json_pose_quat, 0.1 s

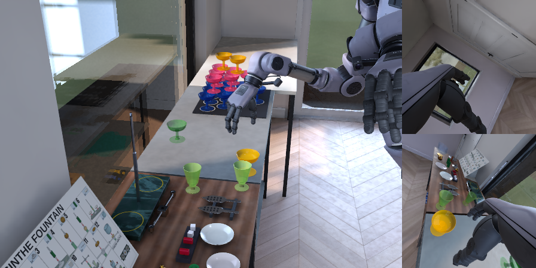R 427 -283 148, 0 1 -100, 83 55 0, 88, tips 15 -5 124, 25 98 125, 5 99 125, -11 40 66, -27 38 60. L 387 465 476, 10 58 -81, -68 -56 -48, 96, tips 15 12 123, 26 -105 124, 5 -106 125, -16 -106 122, -40 -102 103. Base. Camera 750 1012 762, -12 -89 -44, -99 14 -1
{"right": {"position": [0.427, -0.283, 0.148], "rotation": [0.003, -0.473, -0.881, -0.002], "gripper": 0.088, "thumb": [0.015, -0.005, 0.124], "index": [0.025, 0.098, 0.125], "middle": [0.005, 0.099, 0.125], "ring": [-0.011, 0.040, 0.066], "little": [-0.027, 0.038, 0.060]}, "left": {"position": [0.387, 0.465, 0.476], "rotation": [0.299, -0.880, 0.362, 0.068], "gripper": 0.096, "thumb": [0.015, 0.012, 0.123], "index": [0.026, -0.105, 0.124], "middle": [0.005, -0.106, 0.125], "ring": [-0.016, -0.106, 0.122], "little": [-0.040, -0.102, 0.103]}, "base": [0.000, 0.000, 0.000]}

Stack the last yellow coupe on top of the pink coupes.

{"right": {"position": [0.422, -0.236, 0.126], "rotation": [0.001, -0.510, -0.860, 0.000], "ring": [-0.012, 0.040, 0.065], "little": [-0.027, 0.037, 0.059]}, "left": {"rotation": [0.298, -0.880, 0.363, 0.068]}}
